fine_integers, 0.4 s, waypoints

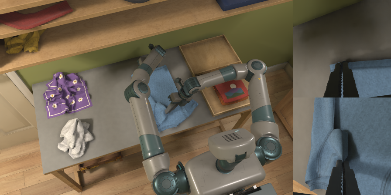R 499 55 829, 0 47 -88, 4 -88 -47, 4. L 815 143 827, 21 43 -88, 4 -90 -43, 5. Base. Camera -106 368 2191, 47 -14 -87, -30 -95 -1
49929,5488,82924,-26568,-467,-150,376,81491,14294,82675,-26737,113,-2988,459,0,0,0

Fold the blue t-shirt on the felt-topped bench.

50001,5617,82935,-26551,-462,-140,0,81399,14403,82665,-26735,115,-2976,643,3,-19,0
